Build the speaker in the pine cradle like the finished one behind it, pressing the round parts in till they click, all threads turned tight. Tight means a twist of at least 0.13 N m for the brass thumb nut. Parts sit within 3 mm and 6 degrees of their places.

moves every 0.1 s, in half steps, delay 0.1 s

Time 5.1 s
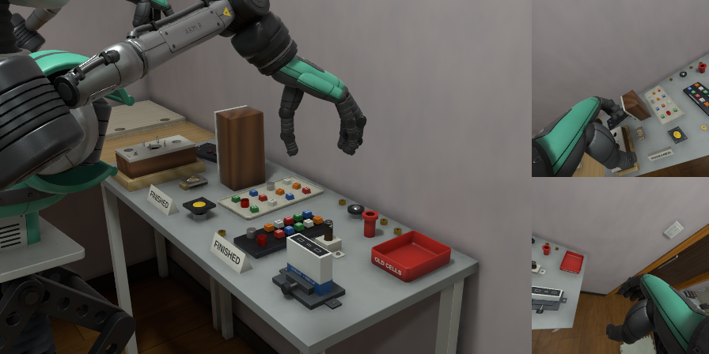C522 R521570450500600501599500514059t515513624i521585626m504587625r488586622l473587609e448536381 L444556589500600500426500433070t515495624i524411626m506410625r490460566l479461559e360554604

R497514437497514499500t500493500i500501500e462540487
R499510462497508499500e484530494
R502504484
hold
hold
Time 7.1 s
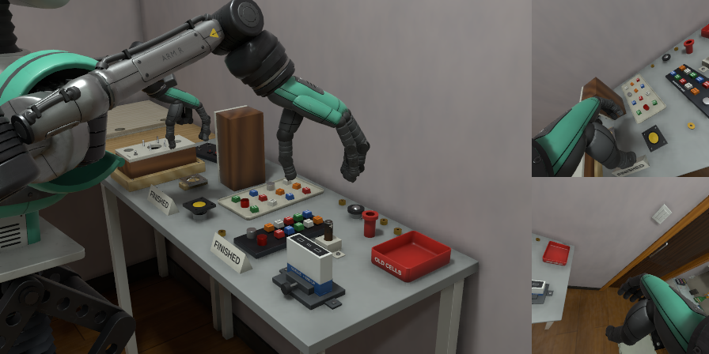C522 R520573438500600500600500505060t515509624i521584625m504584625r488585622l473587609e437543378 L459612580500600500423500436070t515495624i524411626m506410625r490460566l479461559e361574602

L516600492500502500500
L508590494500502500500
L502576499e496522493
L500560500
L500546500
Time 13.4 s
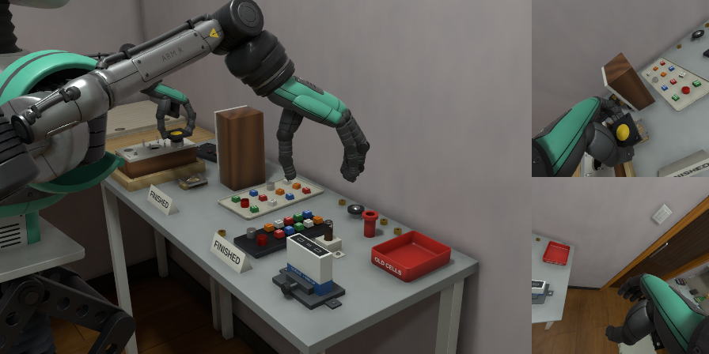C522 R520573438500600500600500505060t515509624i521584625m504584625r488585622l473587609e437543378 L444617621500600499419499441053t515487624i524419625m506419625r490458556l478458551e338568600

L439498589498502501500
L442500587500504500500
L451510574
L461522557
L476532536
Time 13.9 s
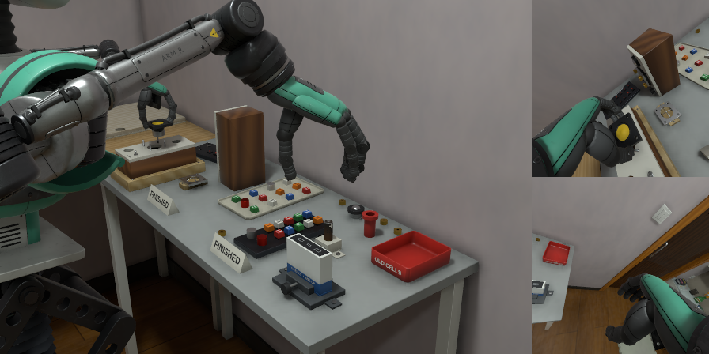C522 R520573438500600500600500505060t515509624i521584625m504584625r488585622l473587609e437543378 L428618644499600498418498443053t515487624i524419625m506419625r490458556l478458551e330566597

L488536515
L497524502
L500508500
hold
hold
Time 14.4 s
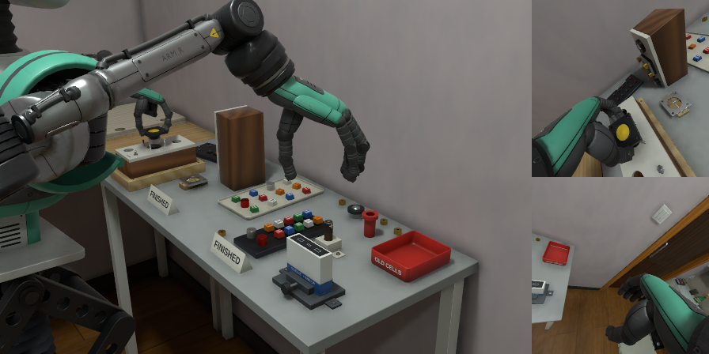C522 R520573438500600500600500505060t515509624i521584625m504584625r488585622l473587609e437543378 L425625649499600498418498443053t515487624i524419625m506419625r490458556l478458551e330567596

hold
hold
L502496499498502501500
hold
L500496500500500500500
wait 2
L496510501502500499500
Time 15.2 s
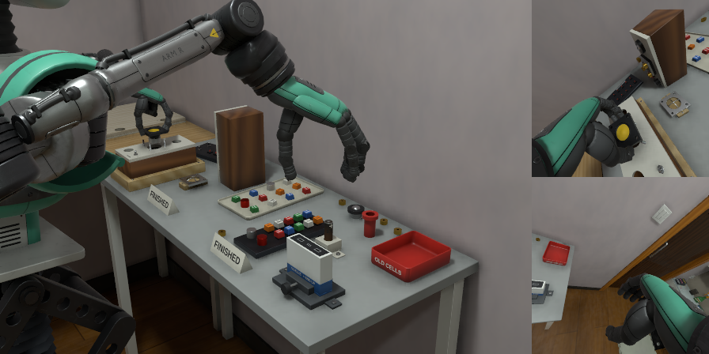C522 R520573438500600500600500505060t515509624i521584625m504584625r488585622l473587609e437543378 L425625649499600497418498443053t515487624i524419625m506419625r490458556l478458551e330567597

L492518503
L494514502
hold
L500500500
hold
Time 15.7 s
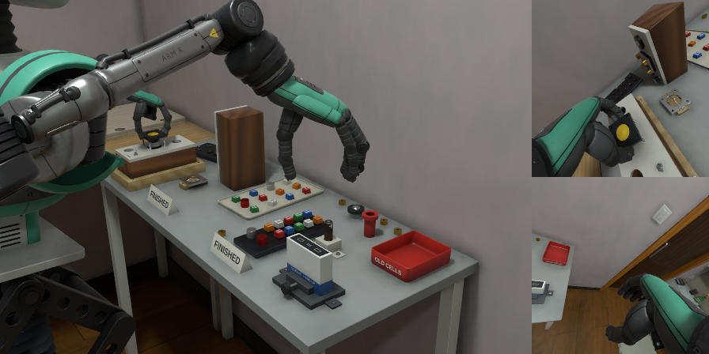C522 R520573438500600500600500505060t515509624i521584625m504584625r488585622l473587609e437543378 L424628649499600498418498443053t515487624i524419625m506419625r490458556l478458551e330568596

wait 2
L500502500500502500500
L500508500
L500510500
L500510500
L500510500
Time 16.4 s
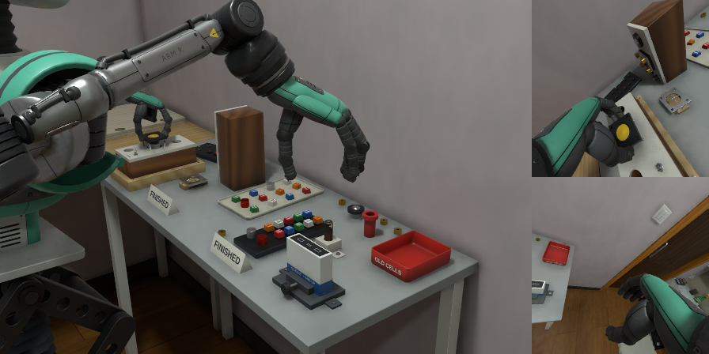C522 R520573438500600500600500505060t515509624i521584625m504584625r488585622l473587609e437543378 L424629649499600498417498444053t515487624i524419625m506419625r490458556l478458551e330568596

L500510500
L500506500
hold
hold
hold
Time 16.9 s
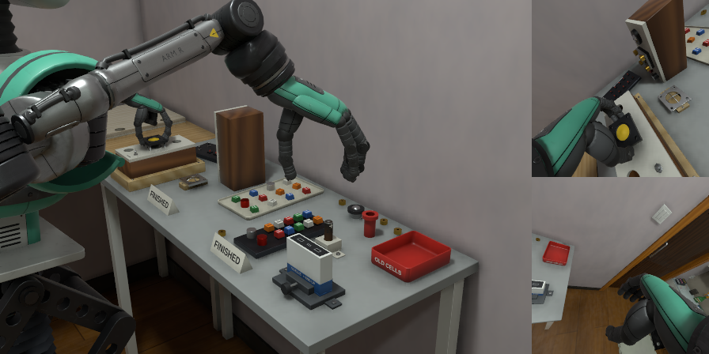C522 R520573438500600500600500505060t515509624i521584625m504584625r488585622l473587609e437543378 L424632649499600498417498444053t515487624i524419625m506419625r490458556l478458551e330569596

L501508497
L501518497t501487499i500506500m499507499
L500514500500502500500t500495500i500502500m500503500e500496500
Lt500501500i500499500m500499500
Lt500501500i500499500
Lt500501500i500498500m500498500
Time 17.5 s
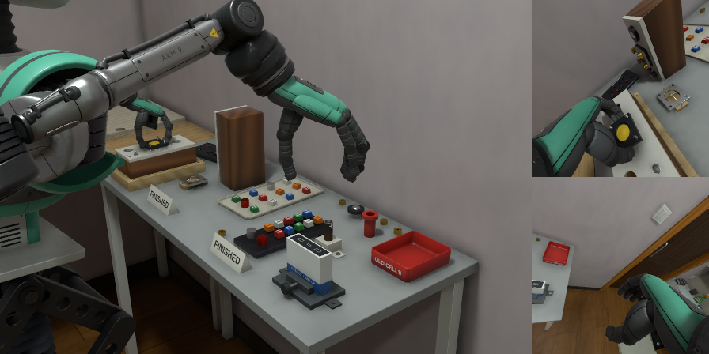C522 R520573438500600500600500505060t515509624i521584625m504584625r488585622l473587609e437543378 L424634649499600498417499445055t515488625i524418626m506418626r490458556l478458551e331568597

Lt500502500i500497500m500497500
L500500500t500506500i500494500m500494500r500501501l500501501
Li500496500r500503503
Lm500497500r500502506l500501504
Ll501501504
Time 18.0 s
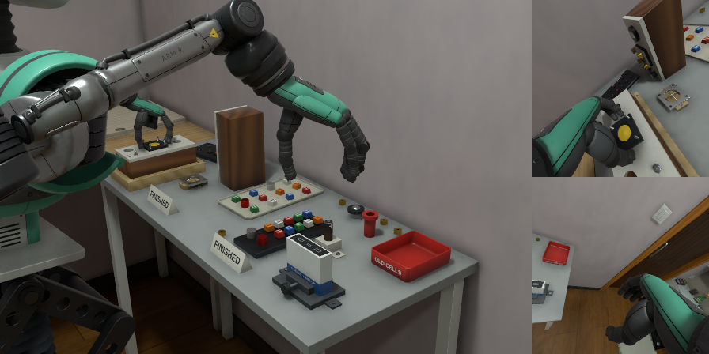C522 R520573438500600500600500505060t515509624i521584625m504584625r488585622l473587609e437543378 L424634649499600498417498445066t515493625i524412626m506412626r490459557l478459551e331568597

L500502500l501501506
Lr500500502
Lr500500502l500501504
Lr500500502l500500502
Lr500500502
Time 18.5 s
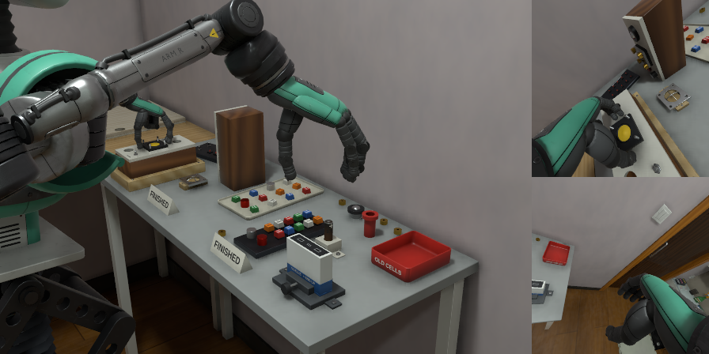C522 R520573438500600500600500505060t515509624i521584625m504584625r488585622l473587609e437543378 L424634649499600498417499445068t515495625i524412626m506412625r490460563l478461559e331569597

Lr500500502
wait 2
L500500500500498500500
L500492500
L500478500
L500468500
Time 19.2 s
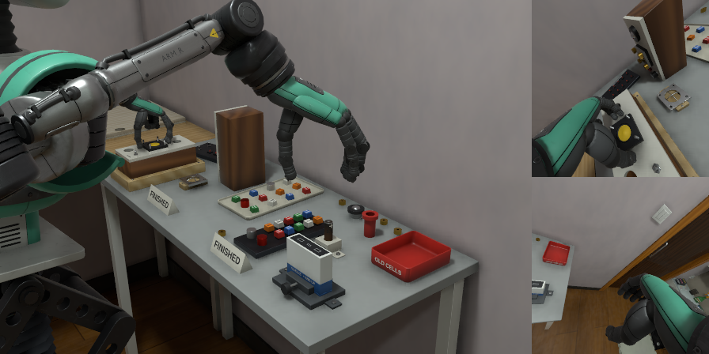C522 R520573438500600500600500505060t515509624i521584625m504584625r488585622l473587609e437543378 L424633649499600499417499444068t515495625i524412626m506411626r490460566l478461559e330568597

L500470500
L500478500
hold
hold
hold
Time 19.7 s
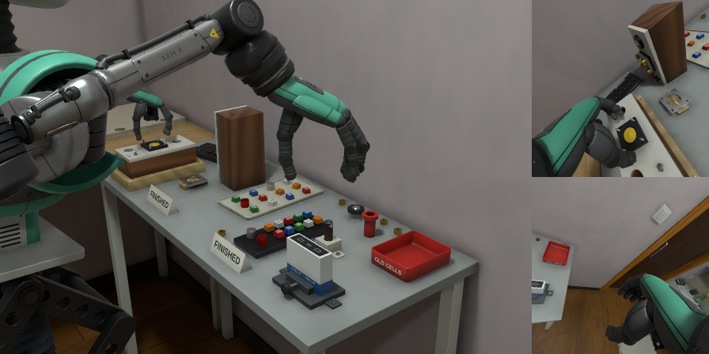C522 R520573438500600500600500505060t515509624i521584625m504584625r488585622l473587609e437543378 L424628649499600499417499444068t515495625i524412626m506411626r490460566l478461559e330567596

L511486491502514499500t500501500i500499500m500499500
L524472479501530497500
L543478467502548496500
L553492457504560495500
L558500454505566497500
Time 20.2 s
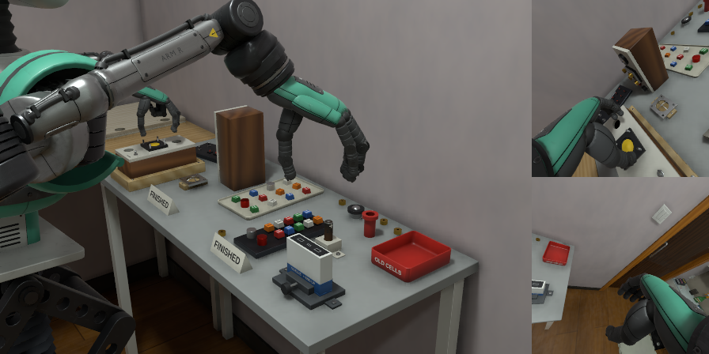C522 R520573438500600500600500505060t515509624i521584625m504584625r488585622l473587609e437543378 L430624644501600500405501467069t515495625i524411626m506411626r490460566l478461559e331567597

L559498456507568496500
L560500453507570496500
L558502454507570496500e564516513
L553508457508570497500
L546516464509568499500
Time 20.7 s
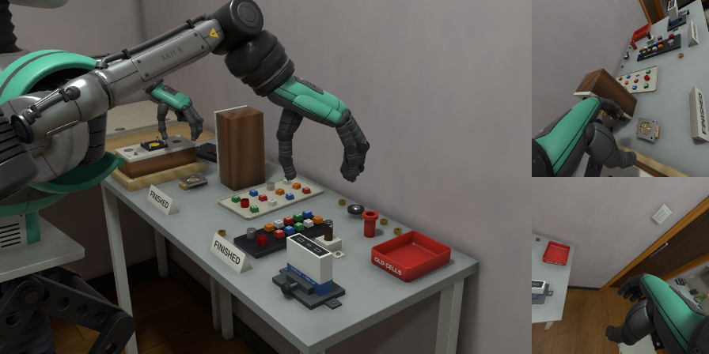C522 R520573438500600500600500505060t515509624i521584625m504584625r488585622l473587609e437543378 L446625632506600504405505530069t515495625i524411626m506411626r490460566l478461559e345573601

L531536474509568499500
L518552488511566498500
L507564496511558498500
L502564499509548499500
L498558501504528499500
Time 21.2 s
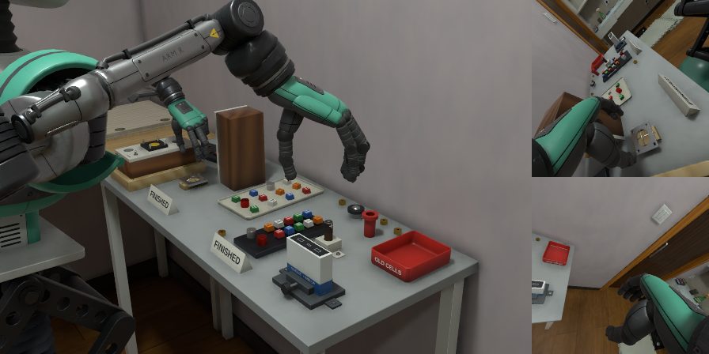C522 R520573438500600500600500505060t515509624i521584625m504584625r488585622l473587609e437543378 L453637627511599507437501577069t515495625i524411626m506411626r490460566l478461559e364579601

L498546501
L498526501501502502500
hold
L500500500
hold
L498504501
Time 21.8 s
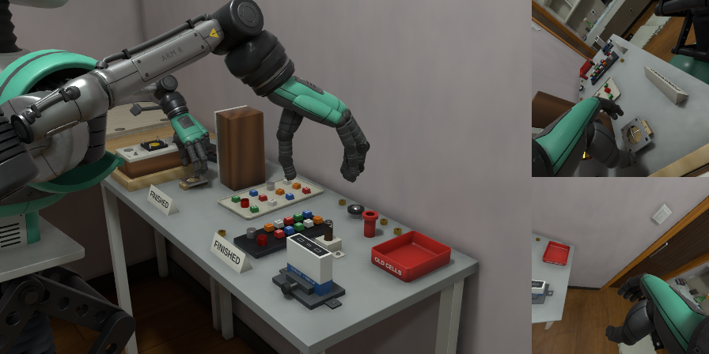C522 R520573438500600500600500505060t515509624i521584625m504584625r488585622l473587609e437543378 L453645627511599508444500583069t515495625i524411626m506411626r490460566l478461559e369582599

L497520502
L497536502499498498500
L497540502e505510497
L498532501t500498500i500502500m500503500
L500518500t500496500i500504500m500505500
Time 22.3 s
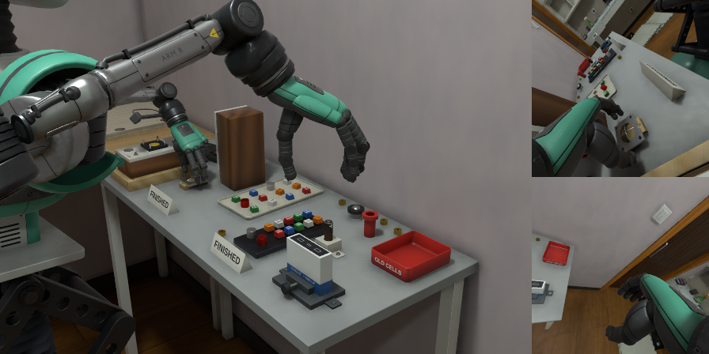C522 R520573438500600500600500505060t515509624i521584625m504584625r488585622l473587609e437543378 L452652627511599507443500582069t515495625i524411626m506411626r490460566l478461559e370584598

L500506500502502499500
Lt500496500i500504500m500505500
L500498500500500500500t500496500i500505500m500505500
Lm500505500
Lt499496500i500505500m500505500
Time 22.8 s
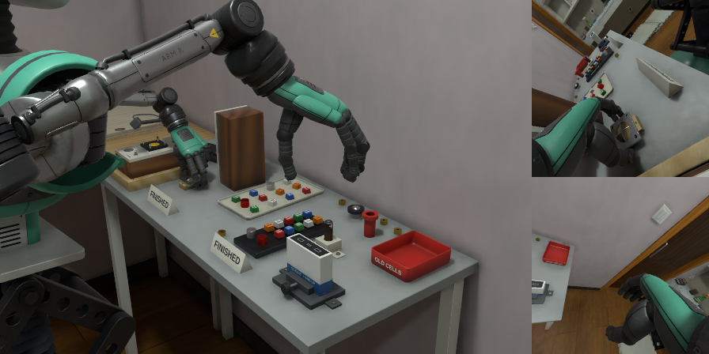C522 R520573438500600500600500505060t515509624i521584625m504584625r488585622l473587609e437543378 L452654627512599508444500583058t516491625i524417626m506417626r490460566l478461559e371585598

Lt499501500i500505500m500501500
Lt500498500i500501500m500502500
Lt501490500i499503500m500504499r500500499l501500499
Lt502482498i499505499m500508498r500500497l501500497
Lt501481498i499507499m500509498
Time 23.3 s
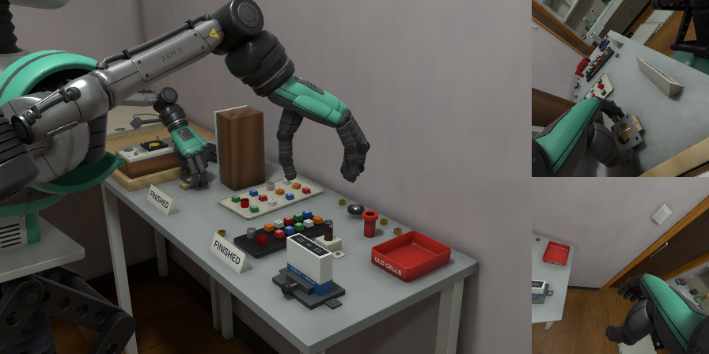C522 R520573438500600500600500505060t515509624i521584625m504584625r488585622l473587609e437543378 L452654627512599508444500583055t515490625i524420626m506420626r490460566l479461559e371585598

Lt501482498i499509499m500510498r500500497
L500490500i499510499r500500497l500500498
L499480498m499511498l500500498
L499466498t501482498r500500497l500499498
L500458500r500499497l501499498
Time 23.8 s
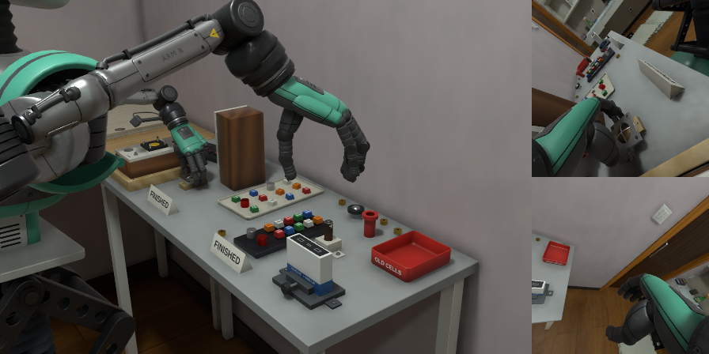C522 R520573438500600500600500505060t515509624i521584625m504584625r488585622l473587609e437543378 L452652627511599508444500583053t516488625i524420625m506421626r490460561l479461555e370584598

L500456500
L500462500m500510498r500499498l500499498
L500478500
hold
Lt500482498r500499499l500499498
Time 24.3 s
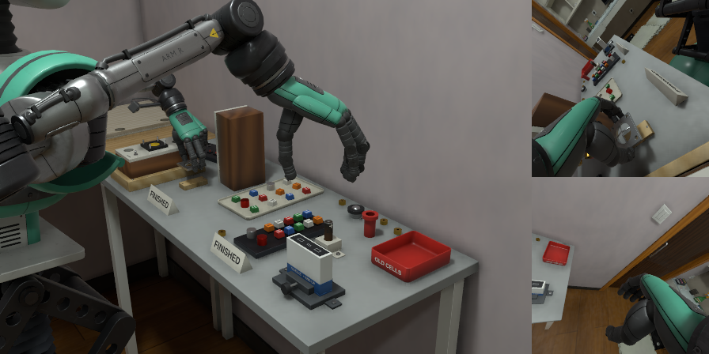C522 R520573438500600500600500505060t515509624i521584625m504584625r488585622l473587609e437543378 L452643627512599508444500583053t516489625i523420625m506421626r490459558l479459552e368581600

hold
L500496500500496500500
L499480498498486501500i500509499r499499499
L499460498497472502500
L500444500497460502500
L497436502497450502500e446468509
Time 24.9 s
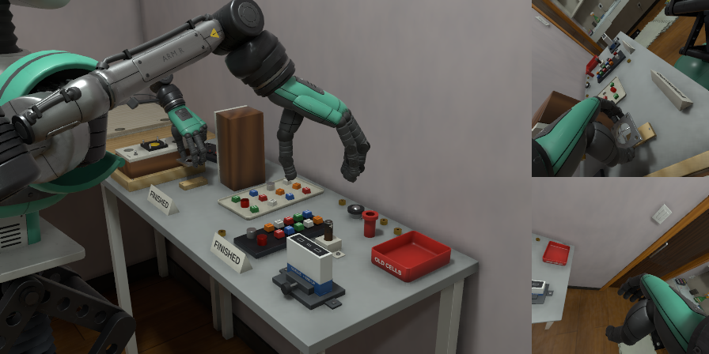C522 R520573438500600500600500505060t515509624i521584625m504584625r488585622l473587609e437543378 L452639627510599508435501576053t515489625i524420625m506421626r490458556l478458550e364580600

L490440507497448502500
L482452512497446502500
L475468519499446503500
L467480527499446503500
L461490531498448501500
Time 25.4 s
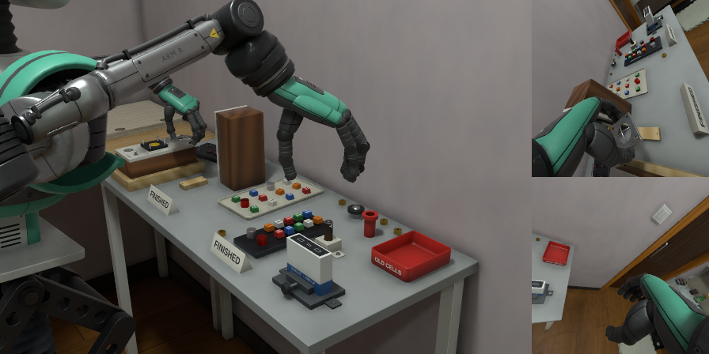C522 R520573438500600500600500505060t515509624i521584625m504584625r488585622l473587609e437543378 L448625630503600509407500538053t515489625i524421625m506421626r490458556l478458550e350573601

L456496534500448500500
L452500537501446502500
L453500538502446503500
L455498537504446502500
L455498537503446501500
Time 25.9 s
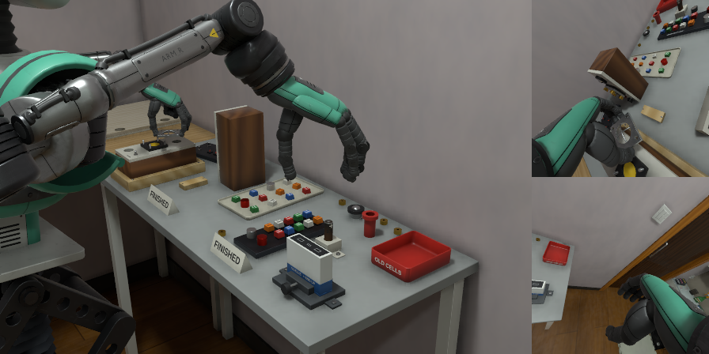C522 R520573438500600500600500505060t515509624i521584625m504584625r488585622l473587609e437543378 L436624640497599510401498489053t515489625i524421625m506421626r490458556l478458550e337569599

L455500537503448501500
L460504534504452502500
L471518524504466502500
L483528514503480501500
L493522504
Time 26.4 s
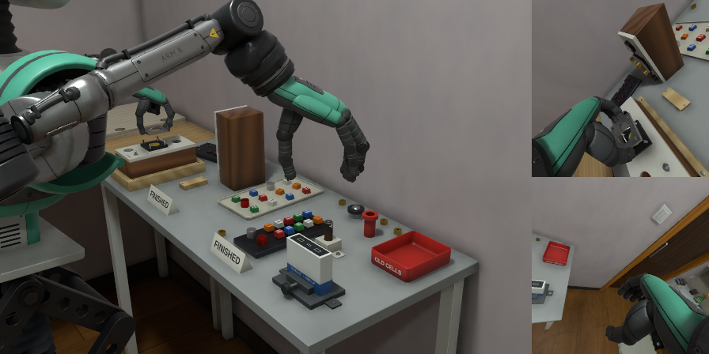C522 R520573438500600500600500505060t515509624i521584625m504584625r488585622l473587609e437543378 L425625649492599511414499449053t515489625i524421625m506421626r490458556l478458550e331567597

L498508501
hold
hold
hold
L502506499500498500500
L501514497
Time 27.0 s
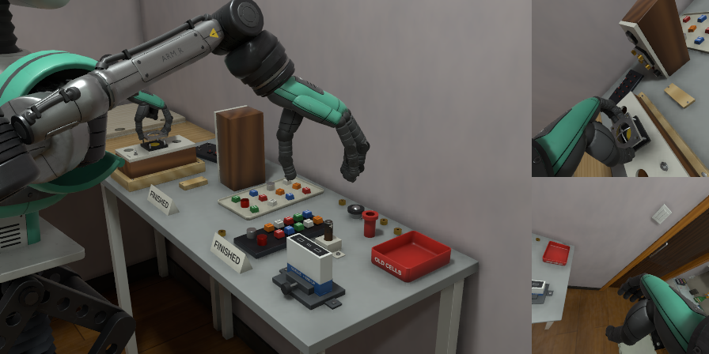C522 R520573438500600500600500505060t515509624i521584625m504584625r488585622l473587609e437543378 L424628649492599511416499446053t515489625i524421625m506421626r490458556l478458550e330568597

hold
L500504500
hold
hold
hold
L500502500503500501500
